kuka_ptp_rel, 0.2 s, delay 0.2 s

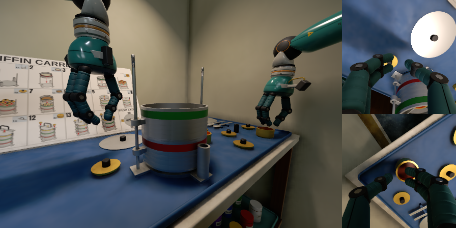R joints 114 106 -103 92 -69 75 110, 449 -512 59, 3 10 -99, 26 96 10, 22, tips 0 -20 146, 12 19 147, -12 19 147. L joints 129 43 -91 92 -70 80 28, 489 11 106, 0 0 -100, 70 -71 0, 20, tips 0 19 146, 12 -18 147, -12 -19 146. Torso joints 413. Base. Head -22 9. Camera 187 -34 152, 92 -36 -16, -37 -93 0

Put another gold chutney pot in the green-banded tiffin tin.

R: PTP_REL {A1 -0.43, A2 -0.11, A3 -0.16, A4 0.07, A5 0.01, A6 -0.62, A7 -0.05}
R: GRIP(22.1)
L: GRIP(20.8)
